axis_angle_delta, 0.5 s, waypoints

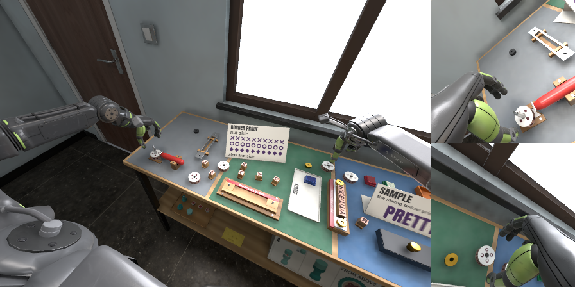R 707 -173 94, -1 -1 -100, 97 -24 -1, 68, tips 15 6 124, 24 88 126, 6 88 125, -10 40 66, -21 39 60. L 450 509 105, 0 -1 -100, -100 1 0, 60, tips 15 -9 125, 24 -84 125, 6 -84 126, -10 -40 66, -22 -39 59. Base. Camera 98 39 562, 66 33 -67, 44 -90 0

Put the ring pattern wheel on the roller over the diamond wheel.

right position: 0.9 -0.4 -3.0; rotation: 0.18 -0.25 -0.95 1.5; gripper: 6.8; thumb: 0.0 0.0 0.0; index: 0.0 0.0 0.0; middle: 0.0 0.0 0.0; ring: 0.0 0.0 0.0; little: 0.0 0.0 0.0
left position: 0.0 0.0 0.0; gripper: 6.0; thumb: 0.0 0.0 0.0; index: 0.0 -0.1 0.0; middle: 0.0 0.0 0.0; ring: 0.0 0.0 0.0; little: 0.0 0.0 0.0
